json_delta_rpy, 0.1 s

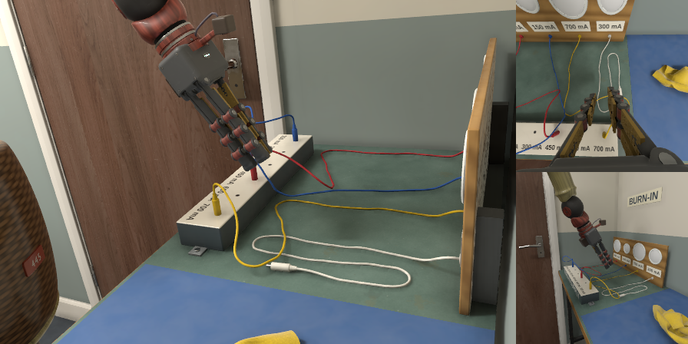R 603 8 163, 50 -17 -85, -32 -95 0, 24. Base. Camera 689 -670 411, -12 91 -39, 99 7 -12

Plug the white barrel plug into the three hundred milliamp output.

{"arm": {"position": {"x": 3.6, "y": -7.8, "z": 0.0}, "rotation": {"roll": 0.5, "pitch": 1.5, "yaw": 0.0}}}
